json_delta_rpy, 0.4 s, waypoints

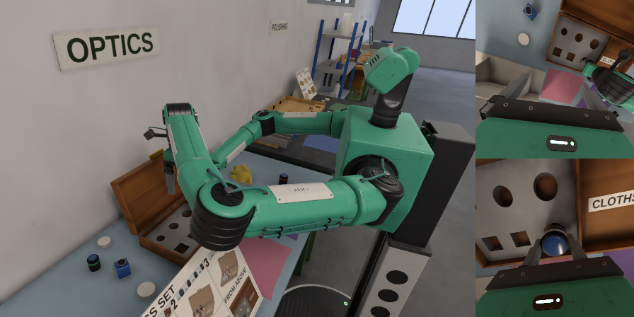R 591 69 74, 1 0 -100, -15 -99 0, 53. L 599 244 336, 0 0 -100, 0 -100 0, 110. Base. Camera 226 898 829, 25 -84 -48, -95 -32 6

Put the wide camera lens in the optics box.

{"right": {"position": {"x": -0.5, "y": -2.1, "z": -7.9}, "rotation": {"roll": 0.1, "pitch": 0.0, "yaw": 0.0}, "grip": 0.39}, "left": {"position": {"x": 0.0, "y": -0.4, "z": 0.1}, "rotation": {"roll": 0.1, "pitch": -0.1, "yaw": 0.0}}}
